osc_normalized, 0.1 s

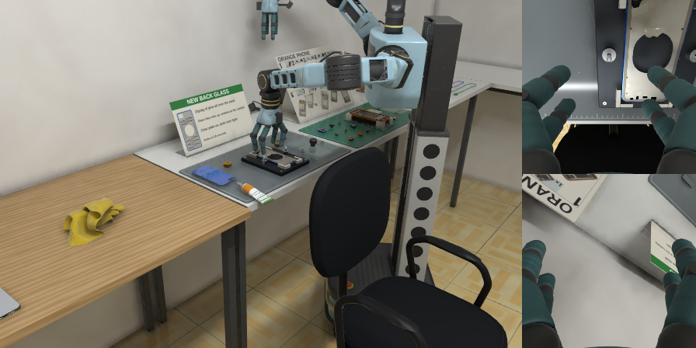R 501 -269 366, 0 0 -100, 0 100 0, 112, tips 19 -66 131, 19 66 131, -19 66 131, -19 -66 131. L 451 244 88, 3 -3 -100, -60 -80 0, 70, tips 19 43 131, 19 -43 131, -19 -43 131, -19 43 131. Base. Camera 301 1733 685, 11 -90 -43, -99 -12 0

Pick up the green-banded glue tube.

[0.000, 0.003, 0.001, 0.000, 0.000, 0.000, -1.00, 0.000, 0.000, 0.000, 0.000, 0.000, 0.000, 0.000, 0.000, 0.000, 0.000, 0.000, 0.000, 0.038, 0.128, 0.000, -0.010, -0.020, 0.004, -0.12, 0.000, -0.007, 0.000, 0.000, 0.007, 0.000, 0.000, 0.007, 0.000, 0.000, -0.007, 0.000, 0.000, 0.000, 0.000]
